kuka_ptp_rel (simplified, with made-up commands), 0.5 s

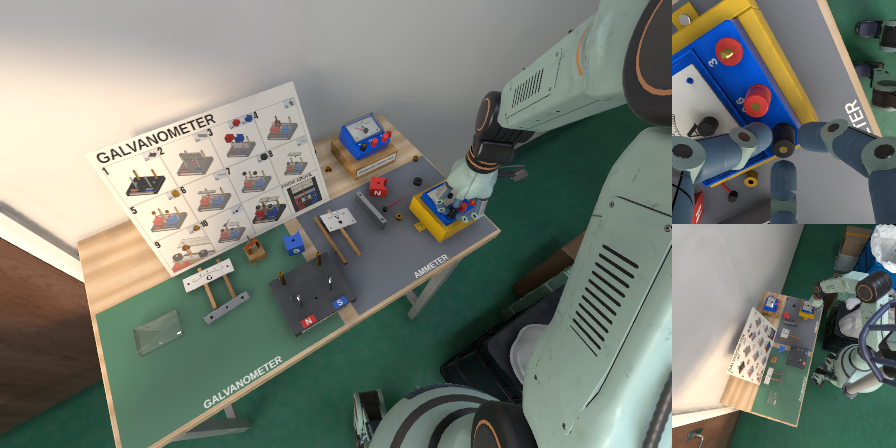R joints 12 22 113 3 38 -162, 424 -88 96, 0 0 -100, -85 53 1, 21, tips 0 -18 147, 16 9 146, -16 9 147. Torso joints 291. Base. Camera 40 205 678, 53 -3 -85, -7 -100 0

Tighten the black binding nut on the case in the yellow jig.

PTP_REL {A1 -0.03, A2 0.31, A3 -0.04, A4 0.01, A5 -0.19, A6 -2.84}
GRIP(0.0)
SET_thumb({thumb_x 0.0, thumb_y 6.8, thumb_z -4.1})
SET_index({index_x -8.3, index_y -5.1, index_z -5.4})
SET_middle({middle_x 8.2, middle_y -5.0, middle_z -5.2})
